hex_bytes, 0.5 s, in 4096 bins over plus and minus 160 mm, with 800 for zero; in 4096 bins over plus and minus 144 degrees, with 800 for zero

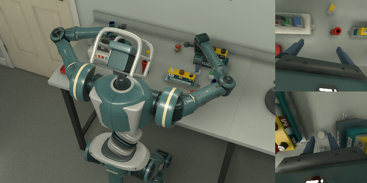R 270 1526 1429, -1 100 0, 34 0 94, 43. L -135 1394 1428, 17 95 25, 82 0 -57, 110. Base. Camera 2424, -4 77 64, 100 5 0

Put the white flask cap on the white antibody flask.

7CD7FB9917F97FF7F99D0800800800800800800000800800800
